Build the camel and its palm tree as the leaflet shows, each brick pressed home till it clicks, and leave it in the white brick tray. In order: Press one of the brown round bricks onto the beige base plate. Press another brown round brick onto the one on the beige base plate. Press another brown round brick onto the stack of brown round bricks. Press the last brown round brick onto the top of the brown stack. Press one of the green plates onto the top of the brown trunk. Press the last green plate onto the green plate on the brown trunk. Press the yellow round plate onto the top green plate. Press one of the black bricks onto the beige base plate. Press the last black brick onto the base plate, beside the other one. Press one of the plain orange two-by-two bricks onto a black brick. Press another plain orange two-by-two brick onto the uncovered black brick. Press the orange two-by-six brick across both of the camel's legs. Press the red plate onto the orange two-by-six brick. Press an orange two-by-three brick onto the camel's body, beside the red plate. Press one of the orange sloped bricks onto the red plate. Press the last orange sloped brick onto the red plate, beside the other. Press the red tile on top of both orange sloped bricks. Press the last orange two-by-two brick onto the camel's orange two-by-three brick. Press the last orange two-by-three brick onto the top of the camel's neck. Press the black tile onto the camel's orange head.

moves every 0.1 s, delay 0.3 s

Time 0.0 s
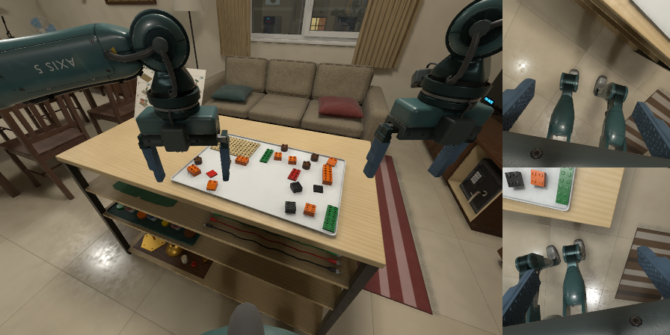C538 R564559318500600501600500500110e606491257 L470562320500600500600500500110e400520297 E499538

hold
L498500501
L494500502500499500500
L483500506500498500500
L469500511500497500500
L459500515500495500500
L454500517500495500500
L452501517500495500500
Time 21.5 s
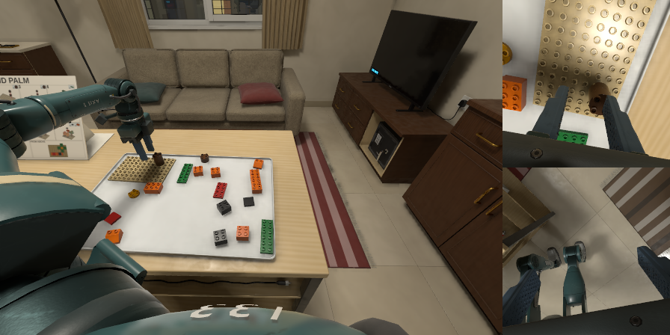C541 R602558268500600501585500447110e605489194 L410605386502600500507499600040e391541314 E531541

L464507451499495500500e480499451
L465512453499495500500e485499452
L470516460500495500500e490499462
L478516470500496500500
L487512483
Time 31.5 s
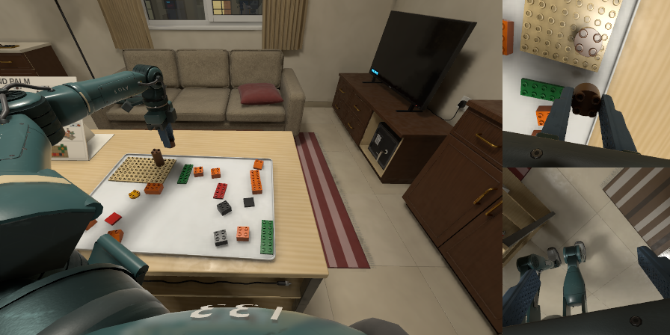C541 R602559268500600501585500447110e605489194 L426599396502600500506500600030e403540325 E531541

L495503499
L498502500
hold
L500500500
hold
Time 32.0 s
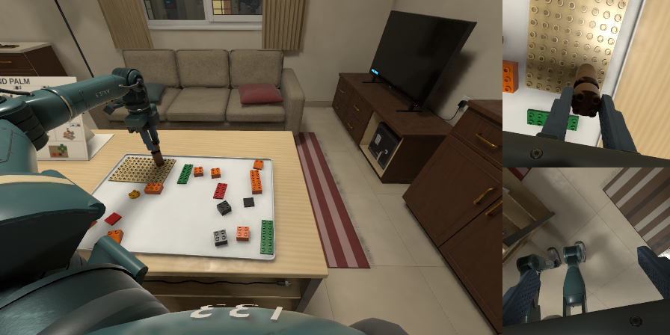C541 R602559268500600501585500447110e605489194 L416600394502600500511500599030e398541321 E531541

L499502500
L499504500501501500500
L499506500
L499506500
L500508500
L500509500
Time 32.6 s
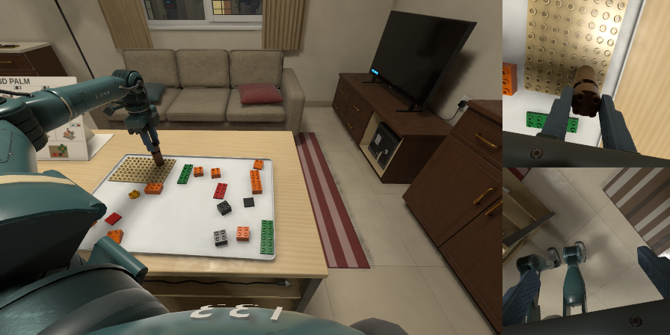C541 R602559268500600501585500447110e605489194 L415602394502600501511499599030e398541321 E531541

L500512500
L499513500
L499514500
hold
hold
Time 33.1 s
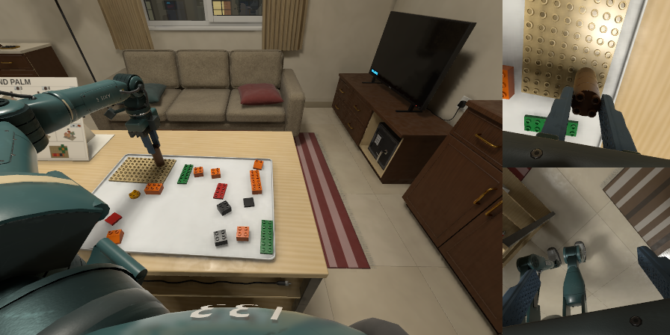C541 R602559268500600501585500447110e605490195 L415604395502600501511499599030e398542322 E531541

L500508499
L500503499499500501510
L500502500
L500500500
hold
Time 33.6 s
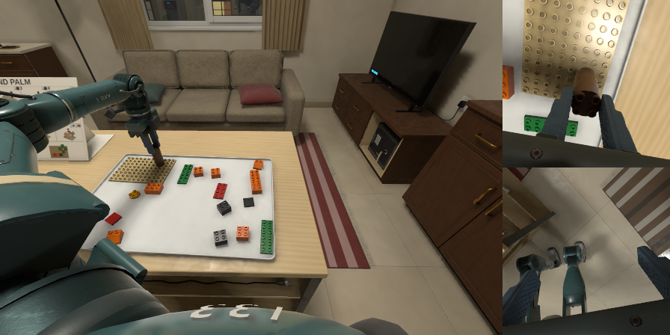C541 R602559268500600501585500447110e605489194 L415604395502600501511499599030e398542321 E531541

L500498500500500499540
L501491501500500499540
L503484499500500500540
L511481495500499500540
L521485491500498500539
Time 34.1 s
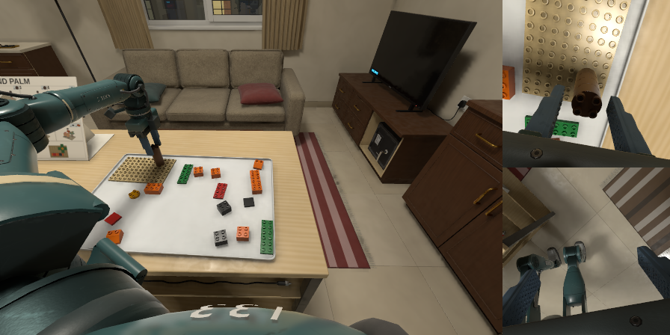C541 R602558268500600501585500447110e605489194 L415603394502600500511500599053e398542321 E531541

L536504484500498500500
L547522479500497500500
L547534478500497500500
L539537481500498500500
L524529488
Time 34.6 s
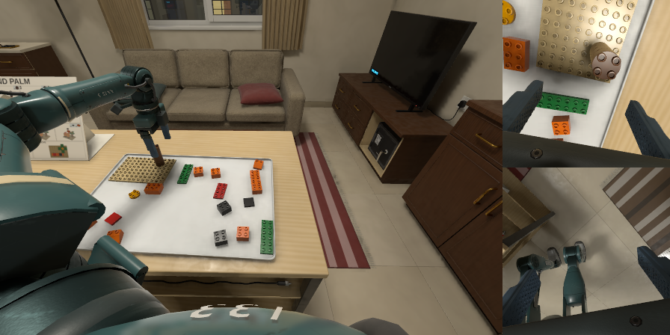C541 R602559268500600501585500447110e605489194 L427600389502600501509499600098e397540319 E531541

L512517494500499499500
L504507498
hold
hold
L499504500e501498502
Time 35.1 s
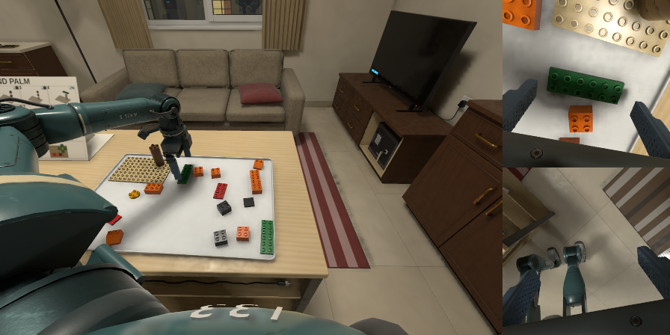C541 R602559268500600501585500447110e605489194 L441614381502600501505499600106e398543321 E531541

L498509500500500501500e502497503
L499513500e503501503
L500515500
L500513500
L500508500
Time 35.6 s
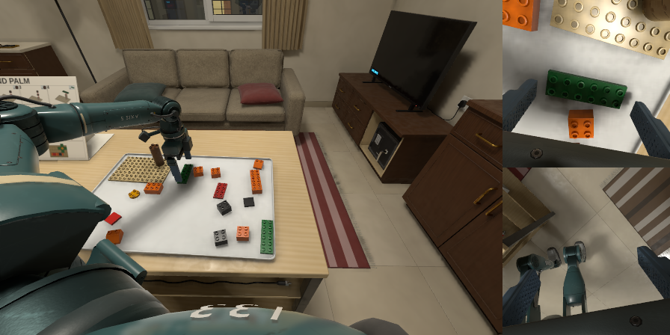C541 R602558268500600501585500447110e605489194 L441616381501600500505499600106e398542321 E531541

L500504500
L500502500500500500460
L500501500500500500460
L500500500500500500460
L500500500500500500460
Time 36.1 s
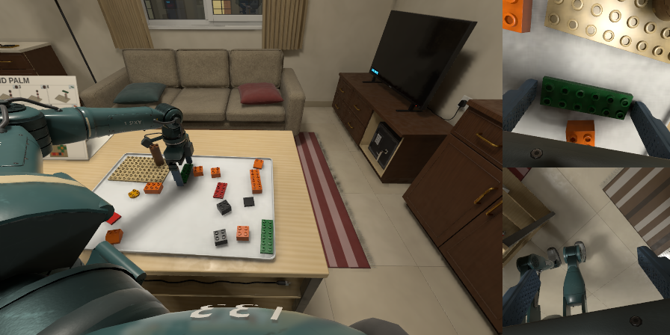C541 R602558268500600501585500447110e605489194 L441621381501600501505499600106e399544322 E531541

L500498500500500500490
L498491501500498500490
L496482502500494500490
L491468505500483500500
L484456508499473500500
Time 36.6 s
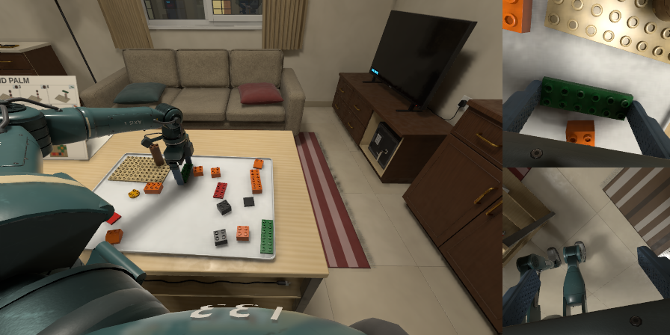C541 R602558268500600501585500447110e605489194 L441620381501600500505500600095e399544322 E531541

L479452511499465499500
L476456512500460500500
L475472512500458500500
L475487512499457500500
L475497512499458500500
